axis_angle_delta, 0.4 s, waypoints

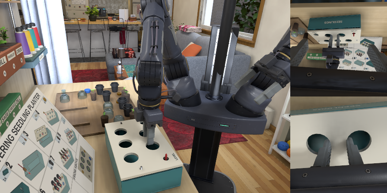R 498 -193 955, 0 0 -100, 79 62 0, 27. L 386 87 1123, 28 -62 -73, 91 40 0, 110. Base. Camera 1045 -21 1364, -86 -29 -41, -33 94 2

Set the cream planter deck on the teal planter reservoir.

right position: 0.0 0.0 -0.8; rotation: -0.46 -0.62 0.63 0.8; gripper: 0.1
left position: 0.0 0.0 0.0
base: 0.0 0.0 0.1
